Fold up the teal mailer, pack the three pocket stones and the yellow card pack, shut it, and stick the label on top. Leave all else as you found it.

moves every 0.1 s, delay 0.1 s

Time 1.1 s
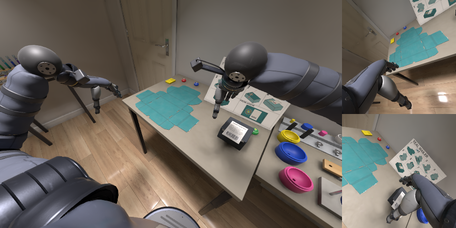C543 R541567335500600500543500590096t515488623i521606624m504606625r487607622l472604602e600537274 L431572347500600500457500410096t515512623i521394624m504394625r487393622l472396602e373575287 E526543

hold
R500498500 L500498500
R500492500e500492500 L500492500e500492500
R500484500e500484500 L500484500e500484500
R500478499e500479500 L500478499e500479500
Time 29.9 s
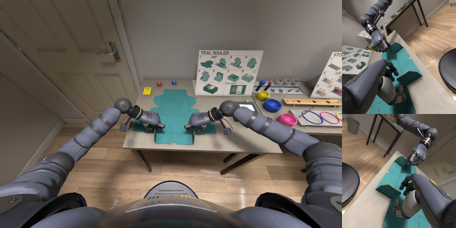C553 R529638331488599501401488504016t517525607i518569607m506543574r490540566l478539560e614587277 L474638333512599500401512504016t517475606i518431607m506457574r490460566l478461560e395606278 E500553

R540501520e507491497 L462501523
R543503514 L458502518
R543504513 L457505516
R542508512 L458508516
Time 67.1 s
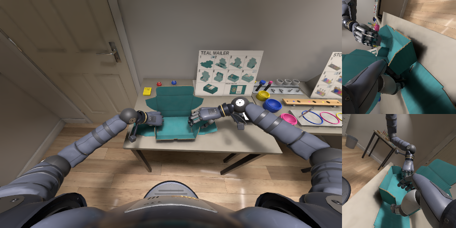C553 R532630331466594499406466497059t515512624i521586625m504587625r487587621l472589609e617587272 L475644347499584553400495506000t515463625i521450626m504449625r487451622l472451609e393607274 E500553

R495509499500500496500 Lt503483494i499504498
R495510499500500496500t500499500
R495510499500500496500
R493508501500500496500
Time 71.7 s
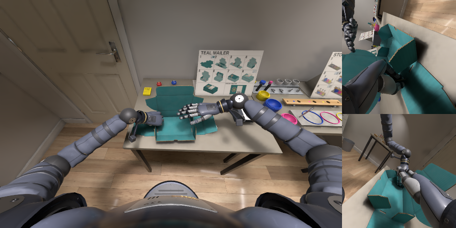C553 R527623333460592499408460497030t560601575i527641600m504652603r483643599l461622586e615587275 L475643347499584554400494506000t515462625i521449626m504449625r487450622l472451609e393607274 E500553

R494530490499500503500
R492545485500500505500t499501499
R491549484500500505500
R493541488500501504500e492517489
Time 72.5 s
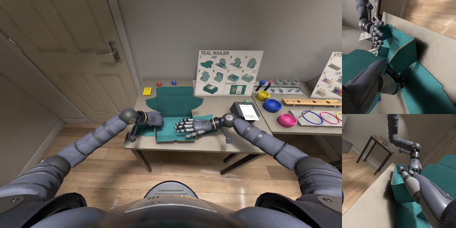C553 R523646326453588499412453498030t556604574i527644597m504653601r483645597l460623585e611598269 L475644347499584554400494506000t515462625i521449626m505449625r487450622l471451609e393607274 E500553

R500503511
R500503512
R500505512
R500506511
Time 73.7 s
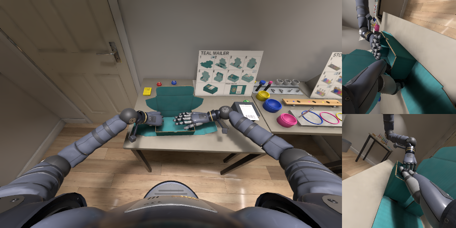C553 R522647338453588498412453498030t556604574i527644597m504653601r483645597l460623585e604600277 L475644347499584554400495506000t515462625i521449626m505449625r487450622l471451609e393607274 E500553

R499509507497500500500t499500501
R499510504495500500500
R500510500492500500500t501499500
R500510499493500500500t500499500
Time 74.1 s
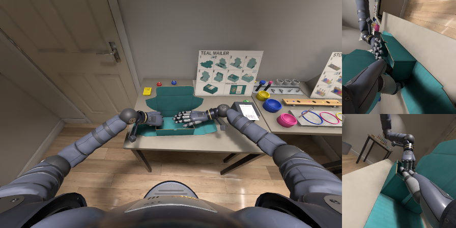C553 R522649341454588492412453501029t554604575i527644597m504653601r483645597l460623585e600601281 L475644347499584554400494506000t515462625i521449626m505449625r487450622l471451609e393607274 E500553

R500510499496500500500t502499500
R501509499t502499500
Rt504499500
hold
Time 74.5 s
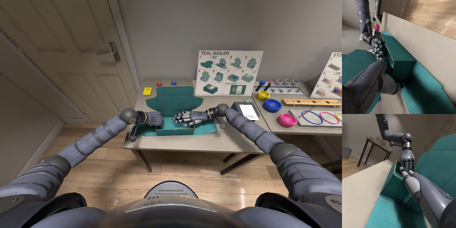C553 R522649341454588487411454504030t555604574i527644597m504653601r483645597l460623585e599601282 L475644347499584554400495506000t515462625i521449626m505449625r487450622l471451609e393607274 E500553

Rt501500500 Lt502491497i500502499m500501499r501501500l501500500
Rt500499500 L500503500t501500500i500499500m500501500r500501500l501500500
Rt499500500 L500501500t500501500i500498501m500498500r500498500l500498500
L500499500t500502500i500497501m500497500r499496500l499497500
Rt500500501 L500491499t500499500i500498501m500498500r500498500l499498500
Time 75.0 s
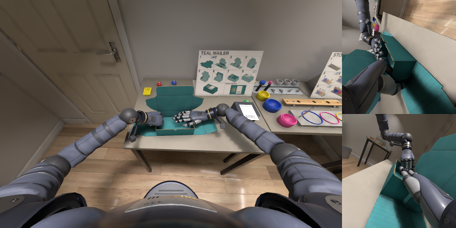C553 R522649341454588487411454504030t556604574i527644597m504653601r483645597l460623585e599601282 L475644347498585553400494506001t515465625i521449626m505448625r487449622l472450609e393607274 E500553

L500479496t501501499i500496500m500498500r500498500l499498500
Rt500500501 L498471495498500497500t500509499i500487500m500490500r500487500l499487500
Rt498500501 L495470495494500492500t500517499i500482500m500483500r500483500l500478500
Rt499500501 L489472498490500488500t500521500i500479500m500481500r500480500l500478501
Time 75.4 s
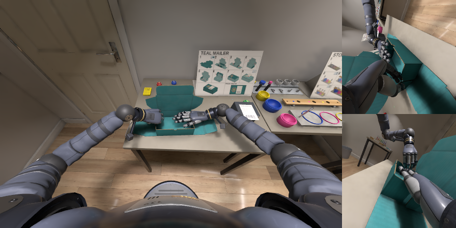C553 R522649341454588487411454504030t558603574i527644597m504653601r483645597l460623585e599601282 L475634345501586551400498506013t515469624i521440626m505441625r487441622l470442609e391605275 E500553

Rt497501501 L483475500489501486500t500513500i500484499m500486500r501488500l502483500
Rt498500500 L477481501489501485500m499490500r501490500l501490500
Rt497501500 L472488502489500485500r501494500l501494499
L469495504489500486500
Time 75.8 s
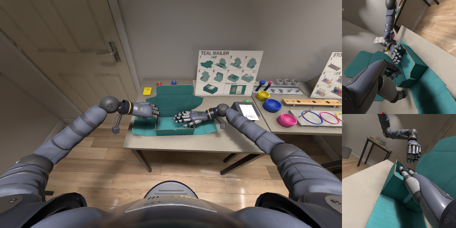C553 R522649341454588487411454504030t556604574i527644597m504653601r483645597l460623585e599601282 L467624343520591537402519506048t515485624i521421625m504423625r487423622l472420610e384599273 E500553

Rt498500500 L467499504489501486500
Rt499500500 L467501503488501485500m500499500
Rt499500500 L468502504489500485500
Rt500500501 L469505504489500486500
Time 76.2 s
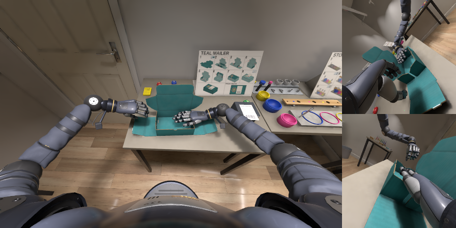C553 R522649341454588487411454504029t553604574i527644597m504653601r483645597l460623585e599601282 L454623344540589522409541502050t515486624i521421625m504421625r488421622l472418609e380597267 E500553

L470510504489501486500
L476517504490501487500
Rt501500500 L486526503491500489500
L495531502493500493500
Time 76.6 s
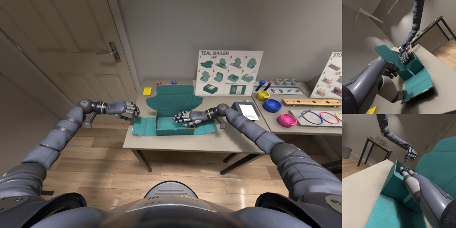C553 R522649341454588487411454504029t554604575i527644597m504653601r483645597l460623585e599601282 L443628345558581510419558495050t515486624i521421625m504420625r488421622l472418609e381600266 E500553

Rt501500500 L501532502
Rt500500501 L503525502
L503513501
L501503501500500500500
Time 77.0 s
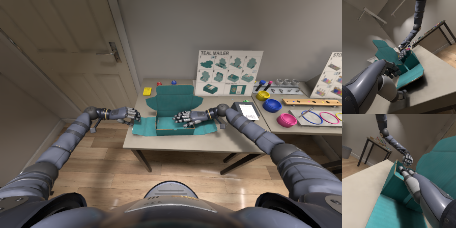C553 R522649341454588487411454504030t557603574i527644597m504653601r483645597l460623585e599601282 L443639345561579506422562492050t515486624i521421625m504420625r488421622l472418609e387605267 E500553

hold
Rt499500500
L510502501
Rt499500500 L526505502
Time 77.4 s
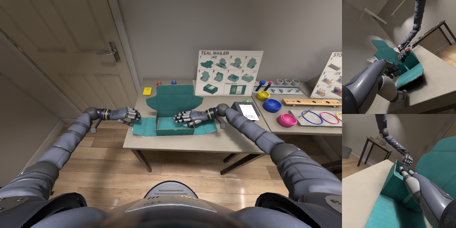C553 R522649341454588487411454504030t556604574i527644597m504653601r483645597l460623585e599601282 L443640345561579506422562493050t515486624i521421625m504420625r488421622l472418609e387605267 E500553

Rt499501500 L538506502
Rt499501500 L539503502
L531496501
Rt499500501 L520485501e499498503
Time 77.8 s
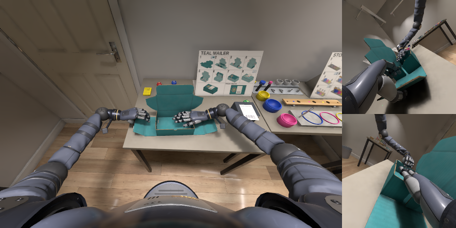C553 R522649341454588487411454504029t556604574i527644597m504653601r483645597l460623585e599601282 L458641345561579506421561492050t515486624i521421625m504420625r488421622l472418609e392609268 E500553

Rt501499501 L513476502
L515472502
L521474502t501493500
Rt498500501 L525477502t501491500
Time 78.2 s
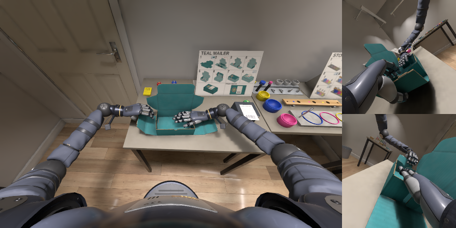C553 R522649341454588487411454504030t558603574i527644597m504653601r483645597l460623585e600601282 L464631345561579506421561492056t514491624i521421625m504420625r488421622l472418609e391607270 E500553

Rt498500501 L526482502t501491500
Rt497501500 L527487502
L515490501t501494500
L494492499501499500500t501496500
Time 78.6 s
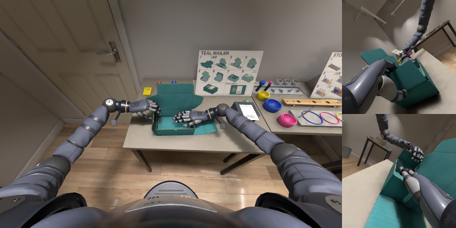C553 R522649341454588487411454504030t555604575i527644597m504653601r483645597l460623585e600601282 L475624345561579506421561493049t515484624i521421625m504420625r488421622l472418609e393607273 E500553

L478493498502499500500
L472493498502499500500t500499500
L472493499502498500500e483491489
L473496500502498502500t500501500e483489490
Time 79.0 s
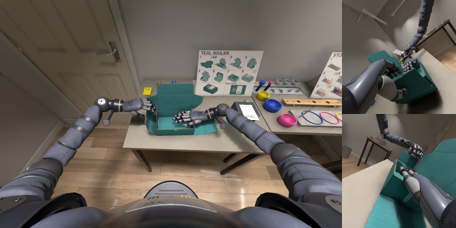C553 R522649341454588487411454504029t554604574i527644597m504653601r483645597l460623585e600601282 L466620344561579509421561493046t515482624i521421625m504420625r488421622l472418609e389605270 E500553

Rt501500500 L474497502503498504500t500503500
L474498502503498504500
L468501503504498506500t500503500
Rt500499500 L458506505506499509500
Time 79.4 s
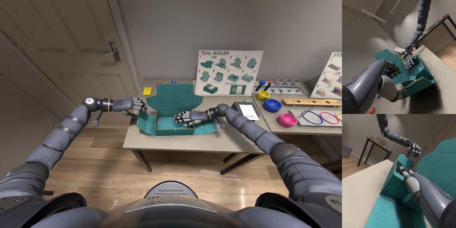C553 R522649341454588488411454504030t556604574i527644597m504653601r483645597l460623585e600601282 L454619345556581515419558493049t515484624i521421625m504420625r488421622l472418609e382601266 E500553

Rt500499501 L453514506507499512500t499500500i500501500m500501500l500501500
Rt500500501 L456523506507498512500t500499500
L471532506508497510500e494498489
L493542505511496507500e502509487
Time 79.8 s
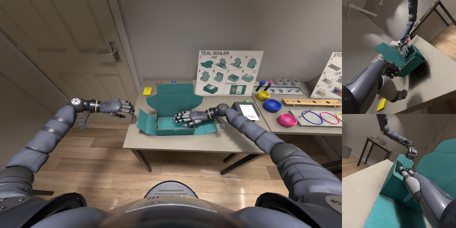C553 R522649341454588487411454504030t557604574i527644597m504653601r483645597l460623585e600601282 L435626347542587525411545496048t515485624i521422625m504421625r488421622l472419609e377596262 E500553

Rt499500500 L515532504513494501500t500497500i500501500r500501500l500501500
Rt499500500 L533504503512492495500t500493499i500504500m500501500
L542484503512491490500t500498500i500501500r500502500l500502500
L546483501511491488500t500492499i500505500m500503500
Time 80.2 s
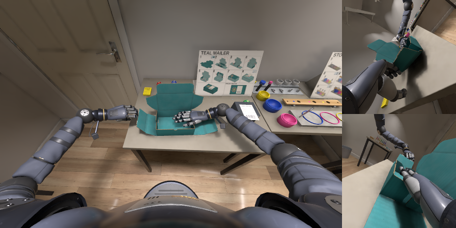C553 R522649341454588487411454504030t555604574i527644597m504653601r483645597l460623585e600601282 L440635349539582542411545496045t515482624i521423625m504422625r488421622l472419609e379602255 E500553

Rt499501500 L547490500510491487500t500503500i500499500m500502500
L546494500511490488500t500503500i500499500
Rt501500500 L544499500512490492500i500498500e529526485
L540505501514489500500
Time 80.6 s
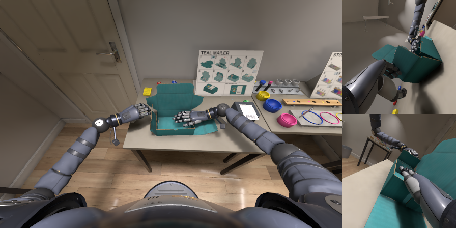C553 R522649341454588487411454504029t555604574i527644597m504653601r483645597l460623585e600601282 L460629349546566560421561493041t515481624i521425625m504424625r488423622l472421609e389613249 E500553

Rt501499500 L534511501513490507500
Rt499500500 L528512501511494511500i500499500
L524513501507499515500r500501500l500501500
L518512502503502518500
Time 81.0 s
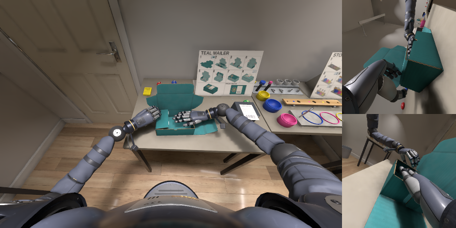C553 R522649341454588487411454504029t554605574i527644597m504653601r483645597l460623585e600601282 L475631350531555577417555494044t515483624i520424625m504424625r488423622l472421609e397618246 E500553

L511512503500504519500t500497500i501501500r500506500l500506500
Rt500500501 L506513503499504520500t500492499i501504500m500501500
L504512503499505520500
Rt501499501 L502510503500505519500i501504500m500502500r500502499l500502500
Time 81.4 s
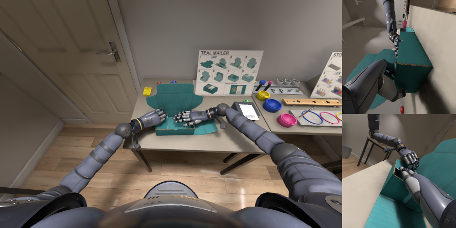C553 R522649341454588487411454504029t555605574i527644597m504653601r483645597l460623585e600601282 L479635350521560577406534499041t515480624i520423625m504424625r488427622l472426609e399619251 E500553

L501509503500505519500t501495500i500504500m500502500r500502500l500502500e507501512
L500509503500505519500t502494500i500505500m500503500
L499508502501504520500t502492499i500505499m500503500r500502500l500502500
L499507501501502520500t502491498i500506499m500504499r500503500l500502500
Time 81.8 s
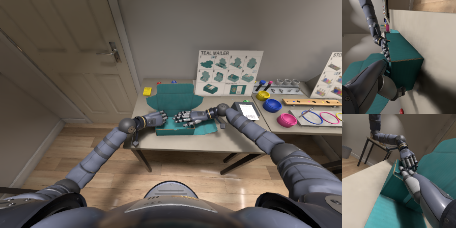C553 R522649341454588487411454504030t556604574i527644597m504653601r483645597l460623585e600601282 L478639351507564577400503507032t515475624i520428625m504427625r488430622l472428609e402620257 E500553

L498505501500500514500t502490498i500506499m500504499l500503500
L496503500500500504500t501491498i500506499r500503500l500503500
L495502499500500496500t501490498i501505499m500503500
L495502500499500492500t501491498i501506499m500503500r500502500l500502500
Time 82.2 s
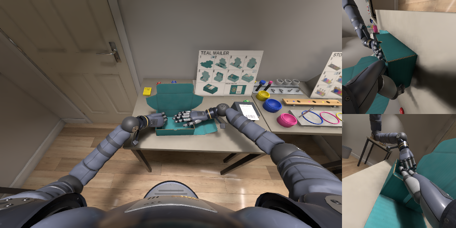C553 R522649341454588487411454504030t556604574i527644597m504653601r483645597l460623585e599601282 L477640351498563577401488507023t515470623i520432624m504431624r488433622l472431609e403620260 E500553

Rt499500500 L497501500499500490500t501492498i500508499m500503500r500502500l500502500
L498500500499500489500t502492498i500509498m500503500r500502500l500503500
L498499501499501489500t502491498i500509498m500504500r500503500l500503500
Rt501500500 L498499501499501488500t502489497i500508498m500504499l500503500
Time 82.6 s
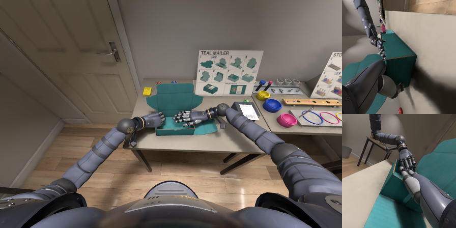C553 R522649341454588487411454504029t554604574i527644597m504653601r483645597l460623585e600601282 L476640350508564576400503507013t515464622i521437624m504435624r488436622l473434609e400618257 E500553

Rt502499500 L498499501499500491500t502488496i499508498m500504499r500503500l500503500
Lt501495499i499504499m500502500r500503500l500503500
Rt499500500 L501500501500500499500t502493498i500505499
Lt502490497i500506499m500502500r500503499
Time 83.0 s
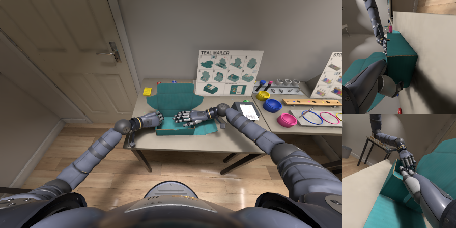C553 R522649341454588487411454504029t555604574i527644597m504653601r483645597l460623585e600601282 L475640350514564576401513507007t515462622i520441624m504439624r488439622l473438609e397617256 E500553

Rt500500501 Lt503487495i500506498r500503499
L503500501500500504500t501494498i500502499m500501500r500502499e506504501
Rt500500501 L506500502501501511500t500501500i500499500m500499500r500499500e513506506
L508501502501501517500t500502500i500498500m500498500r500498500l500498500
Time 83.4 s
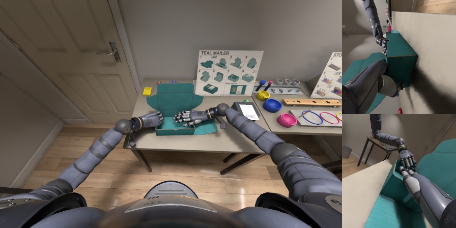C553 R522649341454588487411454504029t555604574i527644597m504653601r483645597l460623585e600601282 L476640351512564576401509508006t515462622i521442624m504440624r488440622l473439609e397617256 E500553

L507502502502501519500t500502500i500497500m500496500r500496501l500496500
Rt499500500 L504502502501500516500t500503501i500496501m500502501r500505500l500504500
L502502502501500510500t499503501i500496501m500502501l500504500
L501502502500500503500i500497501m500503501l500505500
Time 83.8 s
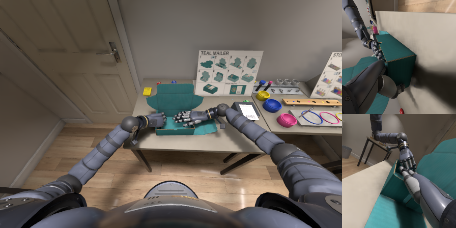C553 R522649341454588487411454504029t555604574i527644597m504653601r483645597l460623585e599601282 L477641351499564577401487509016t516468623i521437624m504438624r488438622l473437609e403619260 E500553

L499502502499500497500m500504501r500506500l500505500
Rt499500500 L498501501499500493500i500499500m500504500r500505500
Rt501499500 L497500501499500491500t500499500m501500500r499500500l500501500
L497500502499499490500t501488497i500506499m501502498r500496500l500497500
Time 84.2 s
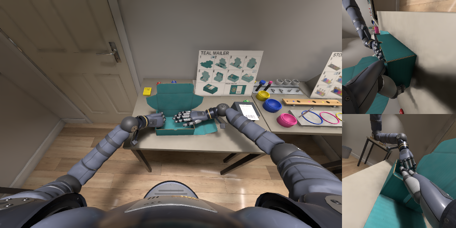C553 R522649341454588487411454504029t554605574i527644597m504653601r483645597l460623585e599601282 L477641351500564577401490509018t515471624i521434625m504441626r488447622l472444609e402619260 E500553

Rt502499501 L496500502499499489500t502476492i500512497m501506497l500496500
Rt503498501 L497500501499500488500t503470487i499516494m500510495
Rt502499501 L499499500499501488500t503481493i499508497m500507497r500500499
Rt500499500 L500498500500501491500t503482493i500505499m500508497r501507497l500502500
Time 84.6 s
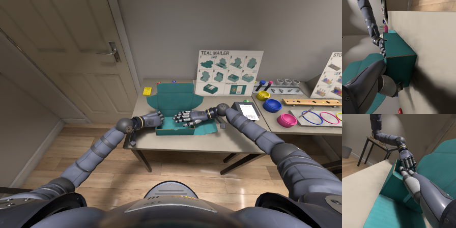C553 R522649341454588487411454504030t555604574i527644597m504653601r483645597l460623585e600601282 L476641351511564576401508508004t514462622i521443623m504443625r488442622l473440609e399617257 E500553

L501499500500500495500t504479492i500506499l500502500
Rt499500500 Lt504476489i500507498m500509496r501508497
Rt497502500 Lt505475489l501502499
Rt504499500 Lt505473488i500508497m500511495
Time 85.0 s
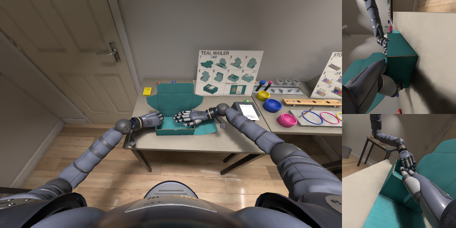C553 R522649341454588487411454504029t553604574i527644597m504653601r483645597l460623585e599601282 L476640351515564575401513508004t514462623i521444623m504443625r488442622l472441609e397617256 E500553

Rt501500500
Rt499500500 Ll500501500
Rt499500500
Rt499500500 Lt505475489i499506498m501510496
R501509495 Lt504479492i499504499m501509497
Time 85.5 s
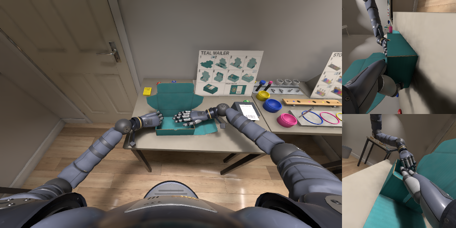C553 R522649341454588487411454504029t552605573i527644597m504653601r483645597l460623585e600601282 L476640351515564575401513508004t514462623i521444623m503444625r488442622l472441609e397617257 E500553

R501510493 L501500501501500500500t504482493i499503499m501508496
R501510493 L502504501505500505500t504483494i500502499m501507496r500507497l501501500
L502509501509500511500t504485494i500501499
Rt501500501 L502511499509500511500t503486495i500501500m500506497r500506497
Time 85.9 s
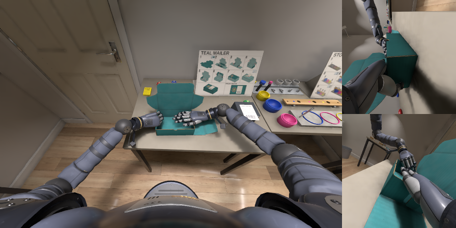C553 R522649340454588487411454504028t551605573i527644597m504653601r483645597l460623585e600601281 L476640351514564576401512509004t515463623i521443624m504444626r488443622l472442609e397617256 E500553

L502515499509500509500r501505498
Rt500500501 L501515498509500505500t500486495i500504499m500505498r501502500
Rt500499500 L501515498510500503500t500486495
hold
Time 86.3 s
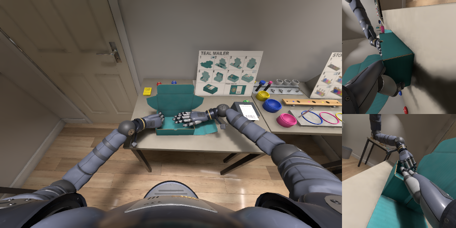C552 R522649340454588487411454504028t552605574i527644597m504653601r483645597l460623585e600601282 L476640352506557582400498509005t517463623i521442624m504444625r488444621l473442609e400619256 E500553

Rt499500500 L500515498507501501500t499487496
Rt499501500 Lr500503499
Rt500501500
hold
